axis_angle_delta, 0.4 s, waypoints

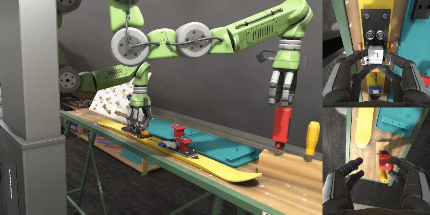R 474 -465 1111, -2 2 -100, 96 27 -1, 61, tips 18 -38 146, 18 39 146, -18 39 146, -18 -39 146. L 375 107 909, 0 -4 -100, 100 -1 0, 26, tips 18 20 146, 18 -23 146, -18 -4 146, -18 6 146. Base. Camera -359 -856 1249, 65 73 -20, 75 -66 4

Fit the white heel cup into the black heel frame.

right position: 0.1 0.0 0.0; gripper: 6.1; thumb: 0.0 -0.1 0.0; index: 0.0 0.0 0.0; middle: 0.0 0.0 0.0; ring: 0.0 0.0 0.0
left position: 0.4 -0.1 0.1; rotation: 0.11 -0.88 -0.46 0.2; gripper: 1.2; thumb: 0.0 -1.3 -0.5; index: 0.1 2.1 -0.7; middle: 0.0 1.8 -1.0; ring: 0.0 -1.7 -1.0
base: 0.0 0.0 0.0
